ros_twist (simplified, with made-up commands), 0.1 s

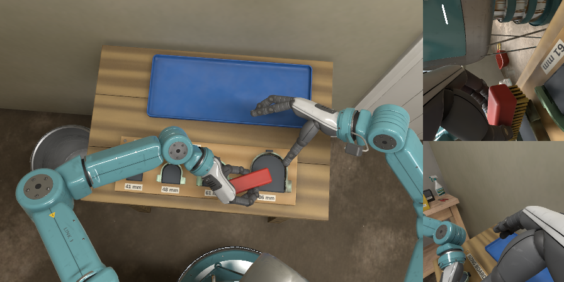R 449 -7 262, -46 68 -57, 81 58 5, 96, tips 15 -12 123, 21 106 124, 4 106 125. L 377 25 77, 28 -71 -65, 93 37 0, 30, tips 16 -23 124, 21 -68 125, 4 -68 125. Base. Camera 213 87 1221, 22 3 -98, 9 -100 -1

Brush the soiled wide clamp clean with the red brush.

right_twist: {linear: {x: 0.000, y: 0.000, z: 0.000}, angular: {x: 0.00, y: 0.00, z: 0.00}}
right_gripper: {position: 0.096}
right_thumb: {thumb_x: 0.000, thumb_y: 0.000, thumb_z: 0.000}
right_index: {index_x: 0.000, index_y: 0.000, index_z: 0.000}
right_middle: {middle_x: 0.000, middle_y: 0.000, middle_z: 0.000}
left_twist: {linear: {x: -0.004, y: -0.001, z: -0.001}, angular: {x: 0.00, y: 0.00, z: 0.00}}
left_gripper: {position: 0.015}
left_thumb: {thumb_x: 0.000, thumb_y: 0.000, thumb_z: 0.000}
left_index: {index_x: 0.000, index_y: 0.000, index_z: 0.000}
left_middle: {middle_x: 0.000, middle_y: 0.000, middle_z: 0.000}
cmd_vel: {linear: {x: 0.000, y: 0.000}, angular: {z: 0.00}}
